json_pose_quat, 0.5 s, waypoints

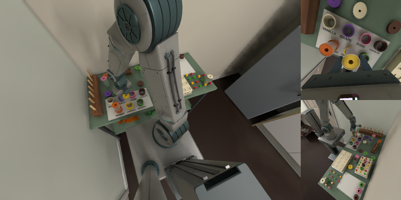R 377 160 138, 0 0 -100, 48 -88 0, 50. Base. Camera -15 128 733, 45 -17 -88, -35 -94 0
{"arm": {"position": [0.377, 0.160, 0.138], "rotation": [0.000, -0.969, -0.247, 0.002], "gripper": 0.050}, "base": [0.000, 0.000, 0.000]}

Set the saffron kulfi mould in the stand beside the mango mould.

{"arm": {"position": [0.359, 0.161, 0.092], "rotation": [0.001, -0.969, -0.248, 0.002], "gripper": 0.040}}
